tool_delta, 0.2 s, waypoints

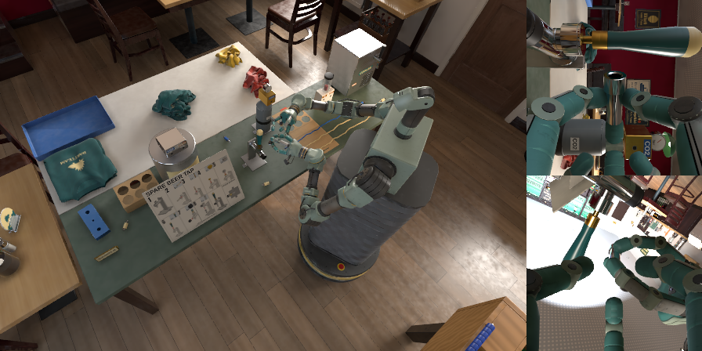R 113 1170 1011, -52 4 -85, 85 0 -52, 44, tips 0 -30 146, 26 15 147, -26 15 146. L 86 1169 952, -89 0 46, -24 -85 -46, 19, tips 0 15 146, 13 -7 146, -19 -11 146. Base. Camera 1385, 2 85 53, 100 -3 0

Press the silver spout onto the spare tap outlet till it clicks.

R502498445515523498501t500500500i500500500m500500500 L512494491501499515485t500492496i491509494m507505497 B500500500
